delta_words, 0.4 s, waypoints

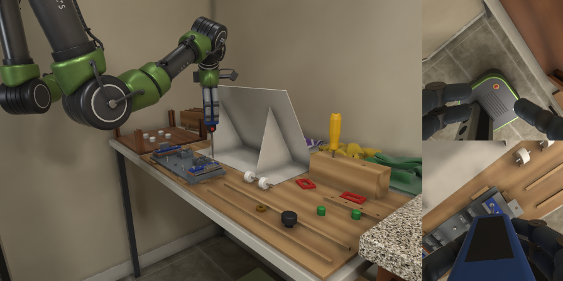R -8 165 848, 1 100 -1, 9 -1 -100, 35, tips 0 -26 144, 12 26 146, -12 26 146. L -451 207 1145, 0 100 0, 99 0 -11, 40, tips 0 29 129, 12 -28 131, -12 -28 131. Base. Camera 366, -1 28 96, 100 5 0

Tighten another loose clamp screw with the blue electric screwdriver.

R down 9 close 15t500538482i500466485m500466485 L right 0 close 1t500500500i500500500m500500500 B500500500
